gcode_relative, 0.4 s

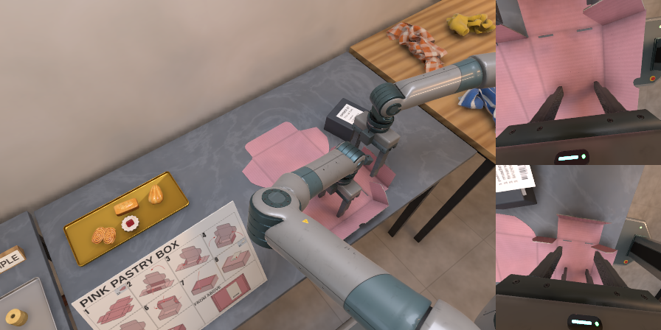R 579 -124 115, -7 7 -100, -100 -2 7, 80. L 560 5 14, 0 0 -100, -100 -2 0, 77. Base. Camera 244 514 1057, 47 -30 -83, -56 -83 -2

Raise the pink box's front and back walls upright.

T1 G91 G1 X56.0 Y-1.5 Z-22.8 A-0.1 B7.9 C0.7 S128.0
